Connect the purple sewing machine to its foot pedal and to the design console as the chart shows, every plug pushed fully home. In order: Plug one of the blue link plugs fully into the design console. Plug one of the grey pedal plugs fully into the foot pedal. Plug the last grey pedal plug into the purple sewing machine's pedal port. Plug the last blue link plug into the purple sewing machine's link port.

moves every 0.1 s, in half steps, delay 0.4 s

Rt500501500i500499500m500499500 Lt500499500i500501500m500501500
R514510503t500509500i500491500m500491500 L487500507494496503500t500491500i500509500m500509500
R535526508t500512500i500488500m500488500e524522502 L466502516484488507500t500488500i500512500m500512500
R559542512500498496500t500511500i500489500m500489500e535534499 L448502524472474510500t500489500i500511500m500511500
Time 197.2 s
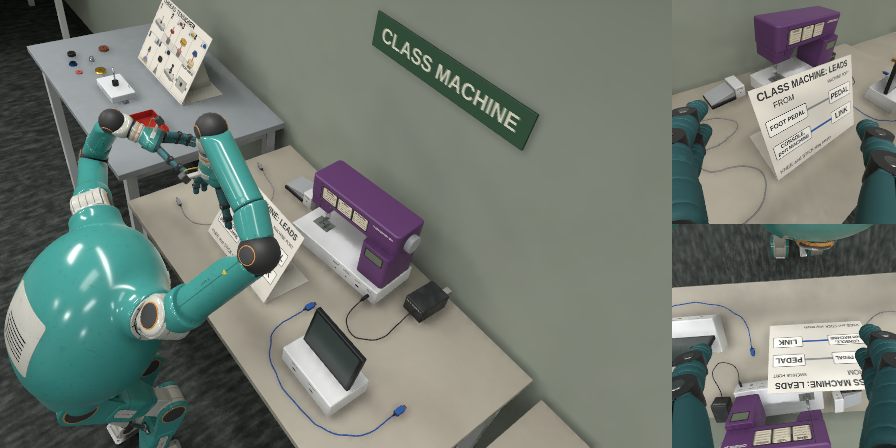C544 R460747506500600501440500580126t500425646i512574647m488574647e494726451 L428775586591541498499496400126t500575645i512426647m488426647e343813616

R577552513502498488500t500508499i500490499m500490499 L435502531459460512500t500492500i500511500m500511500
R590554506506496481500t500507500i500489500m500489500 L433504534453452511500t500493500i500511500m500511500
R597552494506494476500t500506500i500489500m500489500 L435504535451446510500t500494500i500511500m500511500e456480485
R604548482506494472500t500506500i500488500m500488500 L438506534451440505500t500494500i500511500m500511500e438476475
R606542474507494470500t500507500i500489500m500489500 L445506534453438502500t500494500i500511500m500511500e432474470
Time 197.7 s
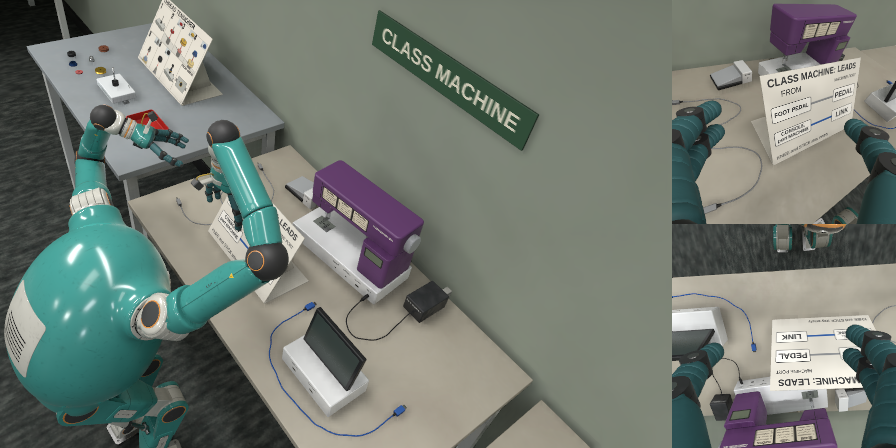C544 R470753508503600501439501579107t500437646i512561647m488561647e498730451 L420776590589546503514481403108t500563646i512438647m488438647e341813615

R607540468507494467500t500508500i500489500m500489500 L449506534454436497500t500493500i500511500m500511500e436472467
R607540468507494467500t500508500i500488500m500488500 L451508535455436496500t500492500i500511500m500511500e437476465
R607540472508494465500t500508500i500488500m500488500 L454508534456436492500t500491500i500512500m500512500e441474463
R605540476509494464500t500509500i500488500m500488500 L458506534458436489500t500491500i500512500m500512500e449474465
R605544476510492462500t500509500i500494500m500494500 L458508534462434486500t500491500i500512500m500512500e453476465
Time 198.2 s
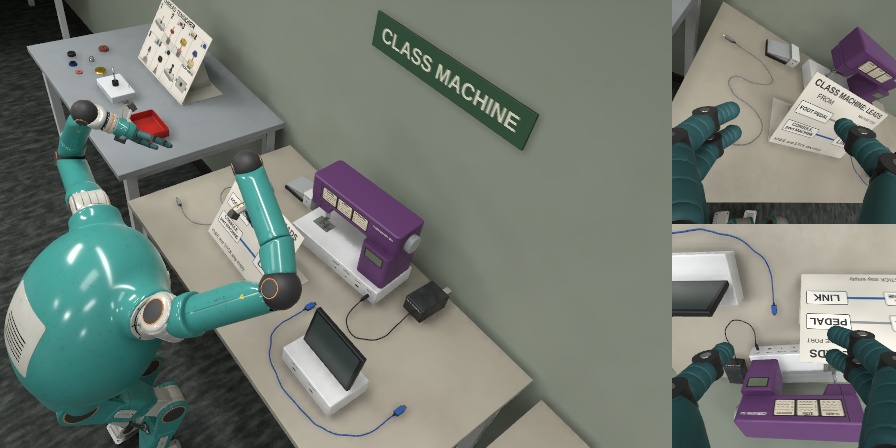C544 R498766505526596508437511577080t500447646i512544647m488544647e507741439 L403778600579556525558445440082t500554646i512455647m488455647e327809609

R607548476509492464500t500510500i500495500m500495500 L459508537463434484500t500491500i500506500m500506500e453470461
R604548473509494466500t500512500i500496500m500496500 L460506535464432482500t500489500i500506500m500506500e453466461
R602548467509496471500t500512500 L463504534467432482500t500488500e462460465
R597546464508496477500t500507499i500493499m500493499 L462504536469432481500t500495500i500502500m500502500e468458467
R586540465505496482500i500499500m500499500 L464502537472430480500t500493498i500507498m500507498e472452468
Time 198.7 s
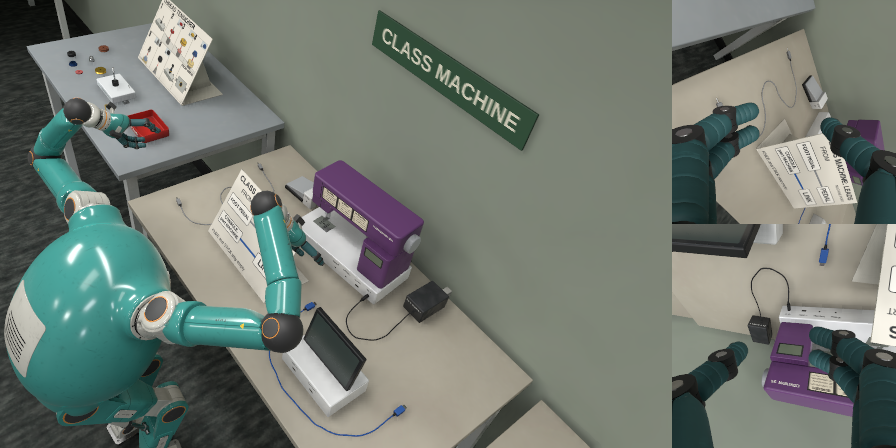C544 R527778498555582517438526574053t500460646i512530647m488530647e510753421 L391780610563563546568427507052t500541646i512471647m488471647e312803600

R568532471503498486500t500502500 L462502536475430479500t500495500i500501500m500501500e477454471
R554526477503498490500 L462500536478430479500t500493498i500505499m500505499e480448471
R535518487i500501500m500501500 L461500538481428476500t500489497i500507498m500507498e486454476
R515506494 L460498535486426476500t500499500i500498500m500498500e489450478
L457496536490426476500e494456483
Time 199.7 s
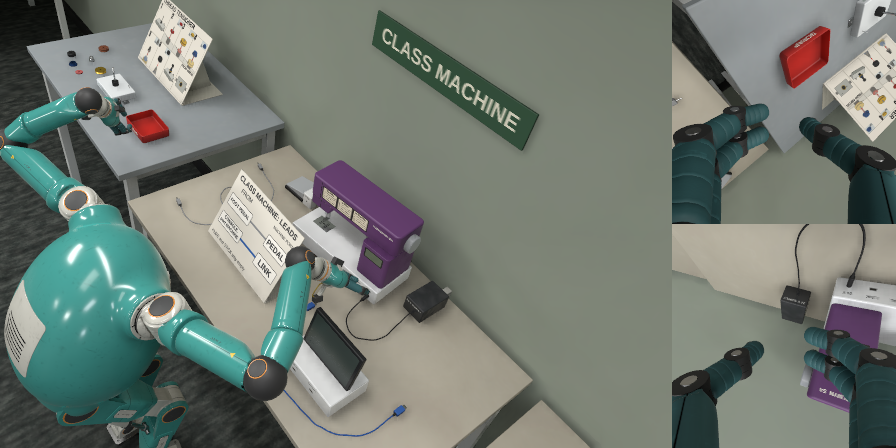C544 R559792487572564525443536573036t500473646i512526647m488526647e503766400 L368781630512573567468439572028t500523645i512478646m488478646e299779584

L470494518506476489500
hold
L499500502
hold
L500500500
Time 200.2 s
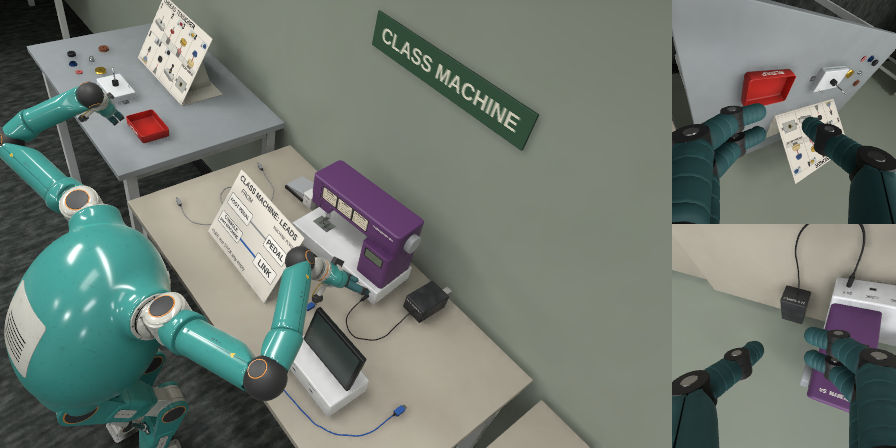C544 R559792487572564525443536574036t500473646i512526647m488526647e503766400 L355778639493570571429447545032t500525645i512476646m488476646e298776582

B500498498
B501493491
B502486482
B503478474
B504473468
B504469464
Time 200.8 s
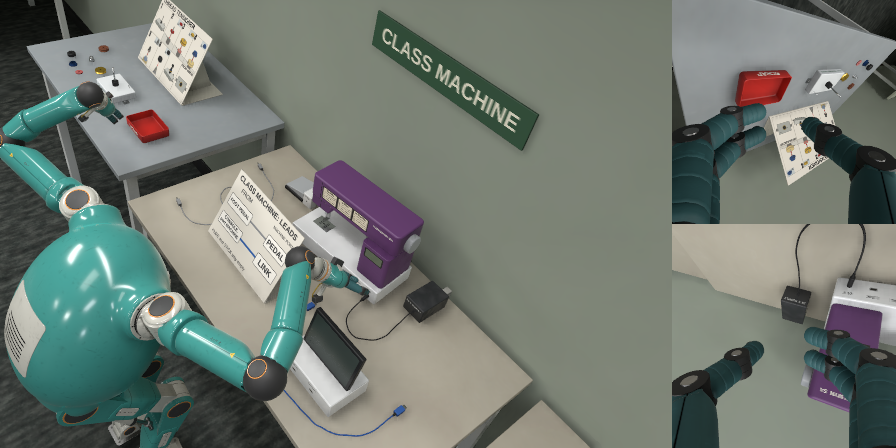C544 R559792486572564525443536574036t500473646i512526647m488526647e503766400 L355778639492569571428447544032t500525645i512476646m488476646e298777582

B504467460
B504466459
B504467461
B503470464
B503475469
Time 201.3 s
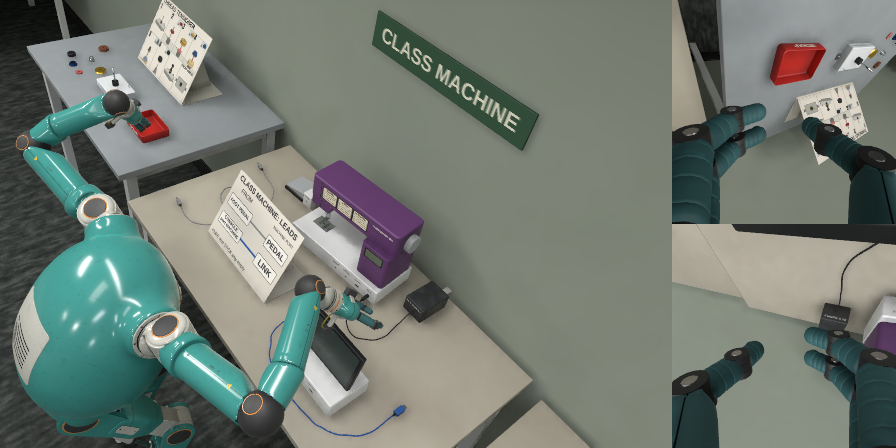C544 R568792457575564516452536580036t500473646i512526647m488526647e503766380 L383778632500569572433446551032t500525645i512476646m488476646e317777582

B502481476
B502487484
B501494492
hold
hold
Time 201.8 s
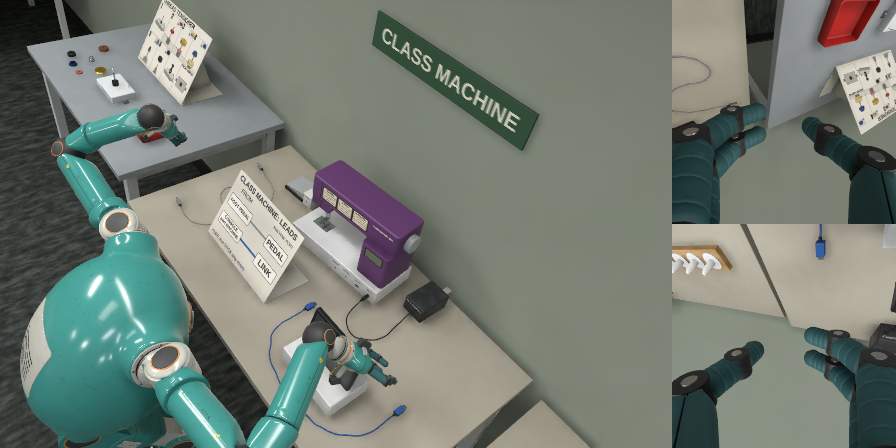C544 R574792421576564506463536586036t500473646i512526647m488526647e499766352 L414778619509569572441446560032t500525645i512476646m488476646e343776578

hold
hold
hold
hold
hold
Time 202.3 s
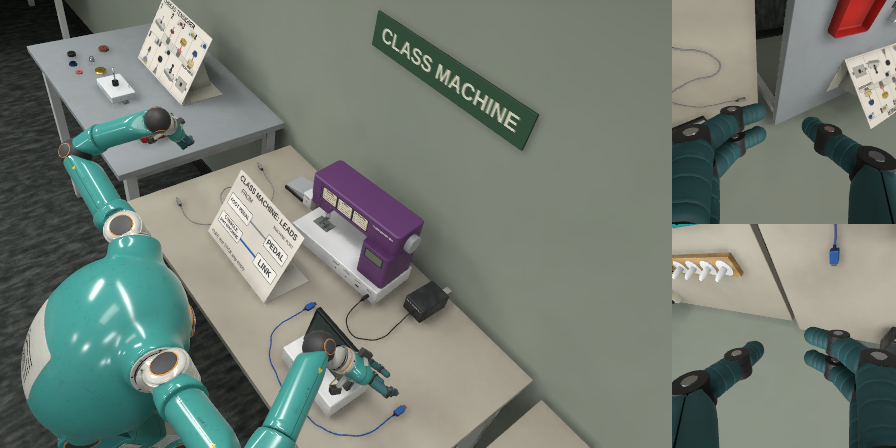C544 R574792416576564505464536586036t500473646i512526647m488526647e497766347 L418778617511569571442446561032t500525645i512476646m488476646e348776577

R513526507499500512500
R530554513496498526500
R542578520494496542500
R550592524493496554500
R551602526492494560500
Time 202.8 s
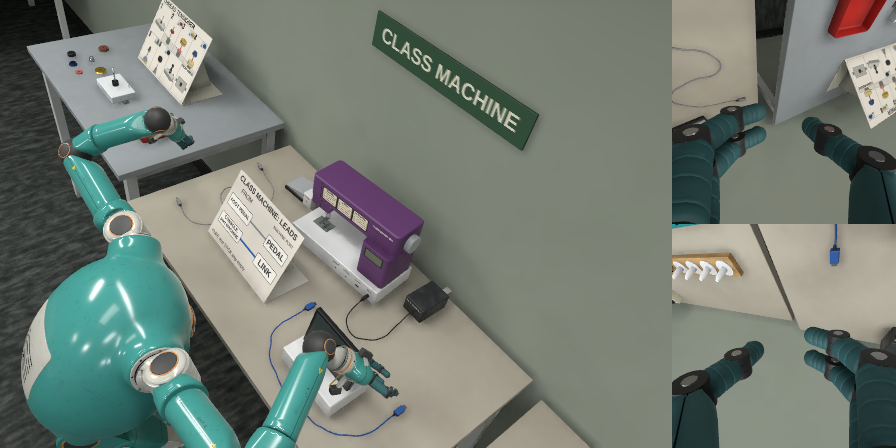C544 R575792416576565505464536586036t500473646i512526647m488526647e497766347 L418778617511569571442446561032t500525645i512476646m488476646e348777577

R549604526492492560500
R546598523493494554500e571524599
R542590520496494544500
R541582520498496534500
R541580518497496528500
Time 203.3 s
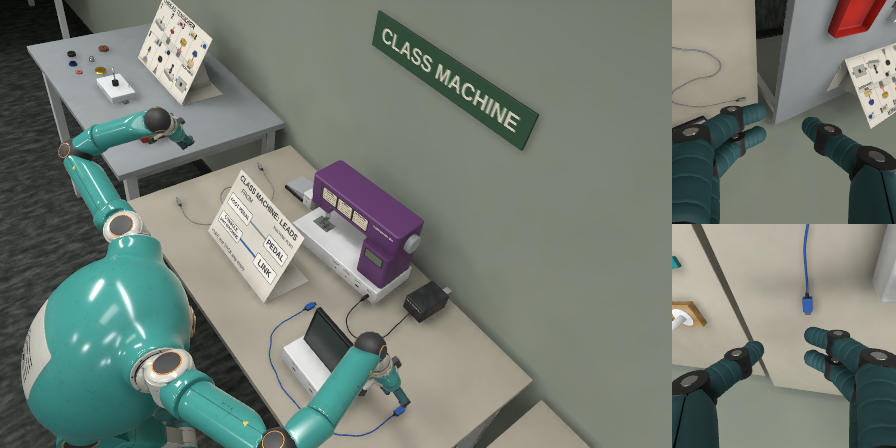C544 R586816422539592502447520582036t500473646i512526647m488526647e513767361 L418778617511569571442446561032t500525645i512476646m488476646e348777577

R536570515497498520500
R520554509498498510500
R510536502500500502500
R504516499
hold
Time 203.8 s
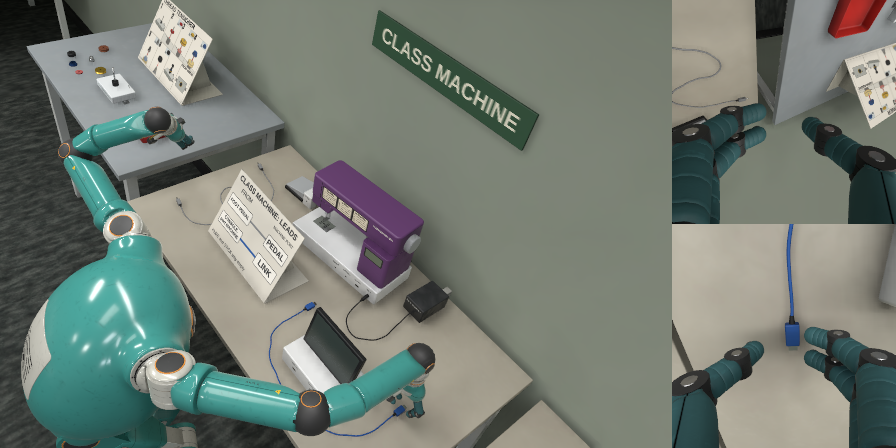C544 R596840428503600500439502579036t500473646i512526647m488526647e529778388 L418778617511569571442446561032t500525645i512476646m488476646e348777577

hold
R500500500500500500500
R498500501
R493500504
R491498504
R490498506
